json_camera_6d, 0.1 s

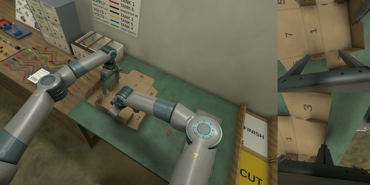R -152 125 850, -36 43 83, -49 67 -56, 3. L -189 -36 982, -8 72 69, -49 58 -66, 128. Base. Camera 1687, 10 -60 -80
{"right": {"position": [-0.152, 0.125, 0.850], "rotation": [0.791, 0.611, 0.034, -0.491, 0.668, -0.559], "gripper": 0.003}, "left": {"position": [-0.189, -0.036, 0.982], "rotation": [0.869, 0.392, -0.303, -0.488, 0.576, -0.656], "gripper": 0.128}, "base": [0.000, 0.000, 0.000]}

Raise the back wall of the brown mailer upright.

{"right": {"position": [-0.153, 0.131, 0.858], "rotation": [0.790, 0.612, 0.028, -0.494, 0.664, -0.561], "gripper": 0.001}, "left": {"position": [-0.194, -0.042, 0.957], "rotation": [0.868, 0.397, -0.299, -0.489, 0.573, -0.658], "gripper": 0.128}, "base": [0.000, 0.000, 0.000]}
